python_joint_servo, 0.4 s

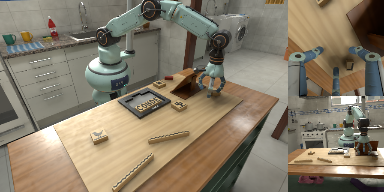R joints -15 51 56 -2 65 -100, 619 170 75, 0 0 -100, -43 90 0, 75, tips 0 -46 146, 39 23 147, -39 23 147. Torso joints 269. Base. Camera 943 -547 496, -64 55 -53, 66 75 -2
arm.servo_j([-0.264, 0.882, 0.983, -0.042, 1.138, -1.740])
arm.gripper.move(0.075)
arm.move_thumb(0.000, -0.046, 0.146)
arm.move_index(0.039, 0.023, 0.147)
arm.move_middle(-0.039, 0.023, 0.147)
torso.move(0.269)
base.move(0.000, 0.000, 0.000)

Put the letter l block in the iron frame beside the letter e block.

arm.servo_j([-0.374, 0.990, 0.789, -0.054, 1.225, -2.107])
arm.move_index(0.040, 0.023, 0.147)
arm.move_middle(-0.040, 0.023, 0.147)
